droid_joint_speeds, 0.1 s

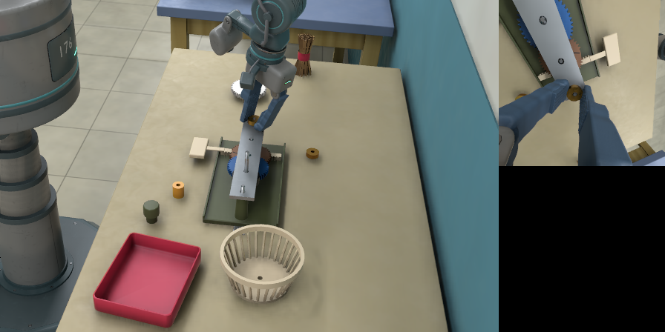R joints 13 56 94 7 41 -73, 562 -98 80, -16 11 -98, -81 56 20, 23. Torso joints 256. Camera 656 -1173 771, -7 80 -60, 99 12 5

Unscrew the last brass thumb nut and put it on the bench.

[-0.18, 0.01, -0.01, -0.76, 0.03, -1.41, 1.00, 0.000]
